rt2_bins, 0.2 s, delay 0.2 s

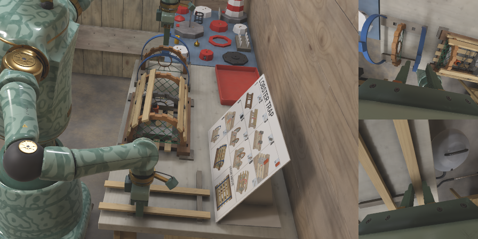R 456 -407 20, 0 0 -100, 0 -100 0, 21. L 478 271 220, 0 0 -100, 0 -100 0, 40. Base. Camera 506 -1212 956, 3 80 -60, 100 3 9

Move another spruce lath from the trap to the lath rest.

0 128 128 128 128 128 128 181 128 128 128 128 128 128 162 128 128 128
